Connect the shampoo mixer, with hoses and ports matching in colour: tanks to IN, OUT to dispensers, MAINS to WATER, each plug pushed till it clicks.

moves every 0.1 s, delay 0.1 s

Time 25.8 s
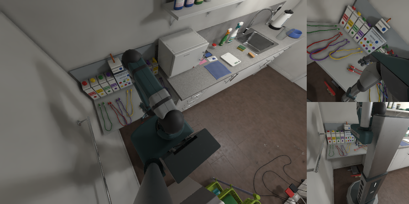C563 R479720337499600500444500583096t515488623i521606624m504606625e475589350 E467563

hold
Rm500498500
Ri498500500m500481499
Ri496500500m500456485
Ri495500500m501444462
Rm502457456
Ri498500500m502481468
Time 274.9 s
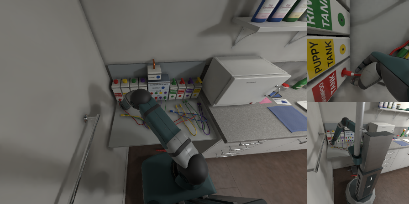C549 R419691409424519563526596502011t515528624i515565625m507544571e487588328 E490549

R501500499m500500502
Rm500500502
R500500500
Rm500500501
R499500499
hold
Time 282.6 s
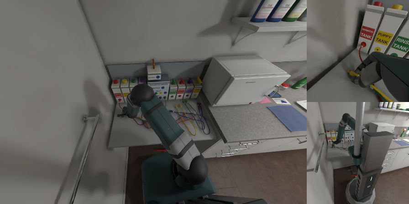C549 R430700380453588495482497598003t515534624i516560625m507544565e490578324 E490549

R500499500t503527488i505474488m500501498
R499497500t503528487i505473487
R494493501500499500500t504529488i506472487
R487488503500499501500t504528488
R480482509498504507500
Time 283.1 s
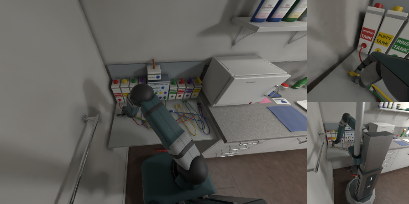C549 R428698380453588494482497598002t514535623i516560625m507545563e490577324 E490549

R476477514495511513500
R477478516492516519500
R480480517490518523500
R483484518490519524500
R486486519489519525500
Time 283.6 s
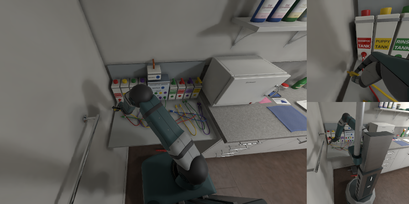C549 R416686387429570498505507600002t514536623i516560625m507545563e489577322 E490549

R489487521489518525500
R493487524489518525500
R503490527489517520500
R515494528488516516500t507527488
R525500520485517514500
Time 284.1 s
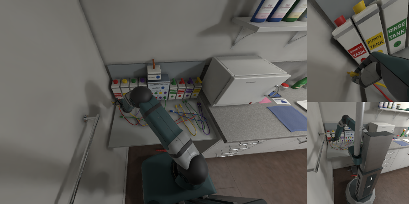C549 R413679400408538513527534590001t513536623i516560625m507545563e488582325 E490549

R529504511481518514500
R530507504479519514500
R529508501478520514500
R528510501479520514500
R527512501479521513500
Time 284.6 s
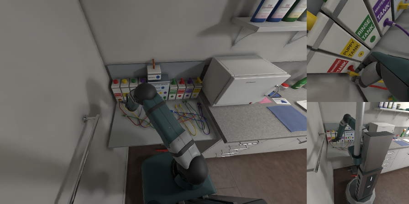C549 R427681405409523534540570560002t514536623i516560625m507545563e493579327 E490549

R525516504480521513500
R523518507482520511500
R517518511489514507500
R509515512495507503500
R503509508
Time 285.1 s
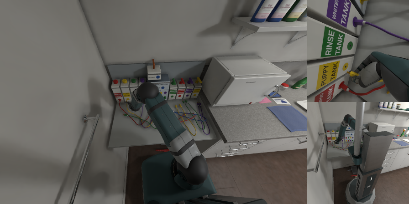C549 R438690409419520555539589525002t514536623i516560625m507545563e495580330 E490549

R501504502499501500500
R501500500
R501499500500500500500t508528488
hold
hold
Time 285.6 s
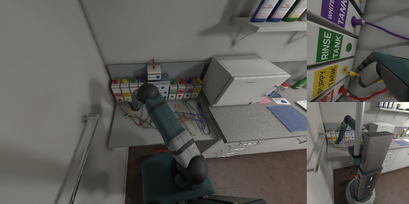C549 R438691410420520556539589523002t515535624i516560625m507545563e495583331 E490549

hold
hold
hold
R499499499
Rt504527487
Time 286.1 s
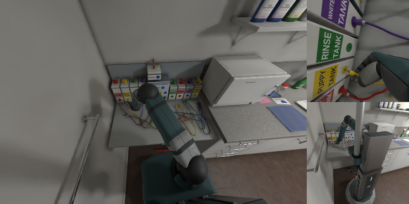C549 R438691410420520556539589523002t517536624i516560625m507545563e495583331 E490549

hold
hold
hold
hold
R501500501t503527488i506471486
R501499501
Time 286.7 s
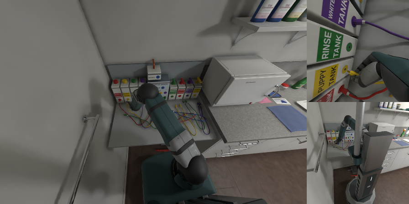C549 R438691410420520556539589523001t517536623i516560625m507545563e495583331 E490549

R501499501501501501500
hold
R501499501500501501500
R500498501500501501500
R500498502
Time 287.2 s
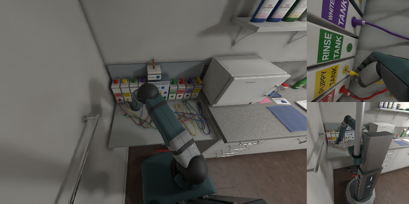C549 R438691411420519557538590524002t517536623i516560625m507545563e495583331 E490549

hold
R501500501
R501500501
R499501502
R498502504
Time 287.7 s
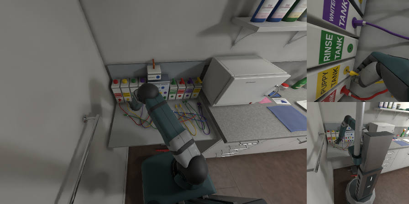C549 R438690411420518557537590523002t516536623i516560625m507545563e495583331 E490549

R498502504
R499502503
R500500503
R501499504501501501500
hold
